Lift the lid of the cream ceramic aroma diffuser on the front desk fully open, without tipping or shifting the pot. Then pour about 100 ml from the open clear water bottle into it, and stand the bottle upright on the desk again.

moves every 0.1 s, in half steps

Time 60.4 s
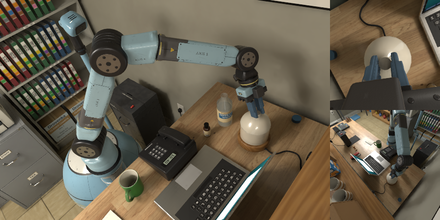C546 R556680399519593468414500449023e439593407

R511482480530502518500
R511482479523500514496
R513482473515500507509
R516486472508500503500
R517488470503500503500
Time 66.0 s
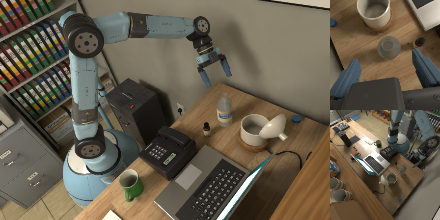C546 R525671443529581448412501452094e416583425

R470580545491500495500
R475580536493500496500e528514522
R483560524494502498500
R491540514496500499500
R494516506
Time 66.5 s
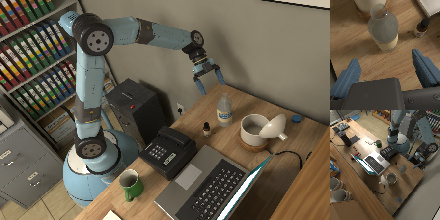C546 R521687450531577444412500452094e422587431

R497504501500500500500
hold
R500498500
hold
hold
R504508489493500496500
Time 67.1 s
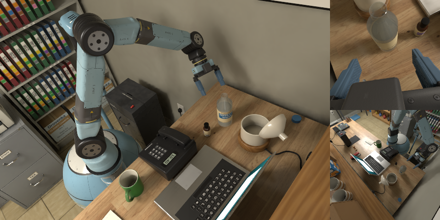C546 R521688450531577444412500452094e422587431

R510522476484500492500
R517536461477500488500
R521542450470500483500
R526544443466500482500
R528542442466500482500
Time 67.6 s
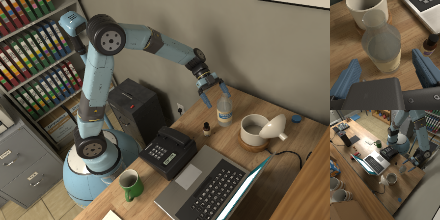C546 R526699437539555426412500453094e430592437

R529534444468500483500
R526528448472500484500
R519518462482500490500
R512510477491500495500
R504502489
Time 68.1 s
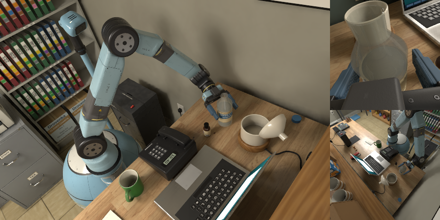C546 R532705427544538418412500453094e440600443

hold
hold
R500498500500500500493
hold
R500498500500500500493
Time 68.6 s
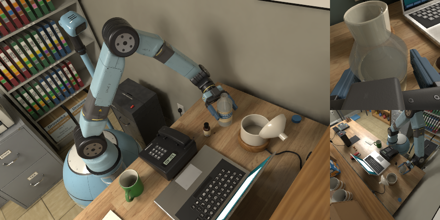C546 R532705427544537418412500453084e440600443

R499496502500500500493
R499496502500500500493
R499498502500500500493
R500498500500500500493
R500498500500500500493
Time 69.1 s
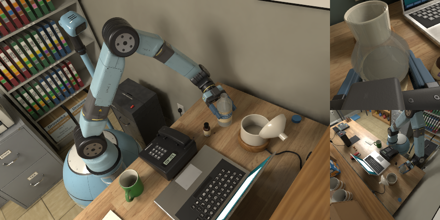C546 R532705427544537418412500453071e440600443

hold
hold
R498498499500500500493
hold
hold
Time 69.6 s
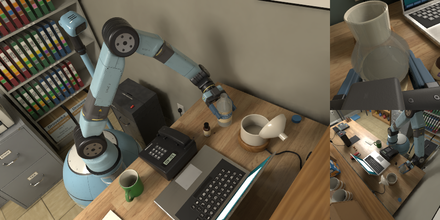C546 R532705427544537418412500453071e440600443

hold
hold
R500488500
R499476497
R498450489496498507500
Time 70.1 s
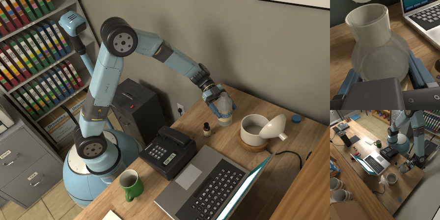C546 R532702426543537418412499453071e439599443

R498432476491494514500
R497426459489492521500
R496436448485492527500
R497448440482492528500
R498458438480492529500
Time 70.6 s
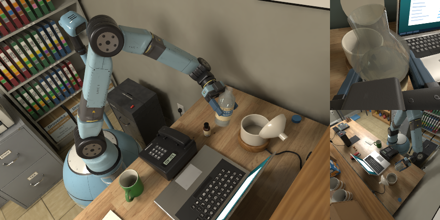C546 R531687413541536416419473448071e430591434

R497466434480492529500
R499474434480492529500
R499480434480494529500
R500484437480494529500
R500490437480492527500
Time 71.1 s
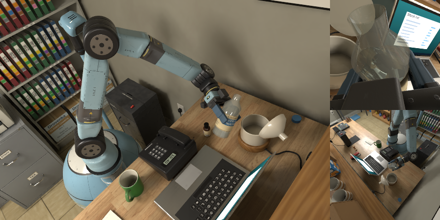C546 R531682395538531413434443451071e428589428

R500494437478492526500
R503500440478494526500
R507508443478494528500
R509518448476494528500
R512526458477494526500
